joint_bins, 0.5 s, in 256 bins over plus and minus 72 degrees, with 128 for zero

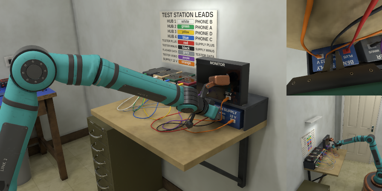R joints 17 21 96 52 14 -59, 976 -235 43, 82 -5 -57, 6 100 0, 10. Camera 67 -878 535, 59 74 -33, 77 -64 -7

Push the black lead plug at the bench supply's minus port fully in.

128 128 128 128 128 128 0
